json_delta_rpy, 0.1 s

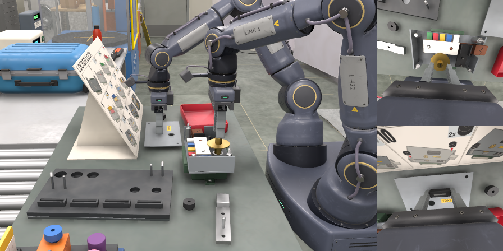R 489 -240 29, 0 1 -100, -2 -100 -1, 51. L 345 5 119, 0 0 -100, -3 -100 0, 32. Base. Camera 515 888 505, -10 -92 -39, -100 10 2

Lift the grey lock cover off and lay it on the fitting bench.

{"right": {"position": {"x": 0.1, "y": -0.6, "z": -2.9}, "grip": 0.38}, "left": {"position": {"x": -0.3, "y": -0.4, "z": -5.2}}}
